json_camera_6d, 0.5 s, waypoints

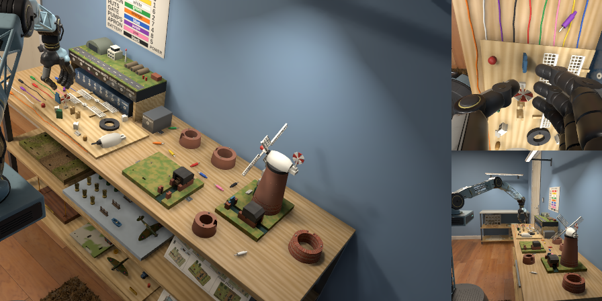R -754 -302 1868, -12 76 64, 63 -44 64, 21, tips 0 -23 176, 30 21 178, 0 21 178, -30 21 178. Base. Camera 1106, 18 -79 -58
{"arm": {"position": [-0.754, -0.302, 1.868], "rotation": [-0.770, -0.478, 0.423, 0.627, -0.445, 0.640], "gripper": 0.021, "thumb": [0.000, -0.023, 0.176], "index": [0.030, 0.021, 0.178], "middle": [0.000, 0.021, 0.178], "ring": [-0.030, 0.021, 0.178]}, "base": [0.000, 0.000, 0.000]}

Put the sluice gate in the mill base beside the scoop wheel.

{"arm": {"position": [-0.772, -0.293, 1.889], "rotation": [-0.744, -0.496, 0.448, 0.659, -0.432, 0.616], "gripper": 0.022, "thumb": [0.000, -0.024, 0.176], "index": [0.030, 0.022, 0.178], "middle": [0.000, 0.021, 0.178], "ring": [-0.030, 0.021, 0.178]}, "base": [0.000, 0.000, 0.000]}
